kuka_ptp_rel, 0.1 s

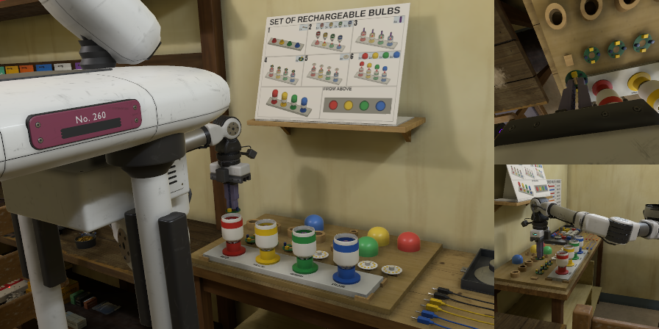R joints -68 95 81 89 85 99 -21, 748 225 934, 0 0 -100, 0 -100 0, 7. Torso joints 577. Base. Camera -325 -634 1378, 78 58 -23, 58 -81 -6

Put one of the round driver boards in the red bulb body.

PTP_REL {A1 -1.78, A2 1.57, A3 -0.59, A4 3.90, A5 -2.27, A6 -0.23, A7 -2.46}
GRIP(9.0)
